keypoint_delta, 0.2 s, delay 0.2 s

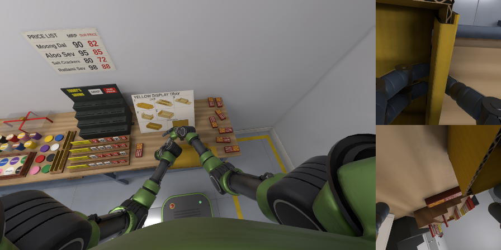R -171 883 409, -74 63 -26, 8 -29 -95, 112, tips 0 -64 146, 12 67 146, -12 63 147. L -167 923 298, -8 99 12, -99 -7 -11, 6, tips 0 7 145, 12 -16 146, -12 -17 146. Base. Camera 945, 0 85 53, 100 0 0

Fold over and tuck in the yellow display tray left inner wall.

R501513496502497487501507513t500500500i500493501m500500500 L500500500506500500494499499t500496498i500505498m500504499 B500500500
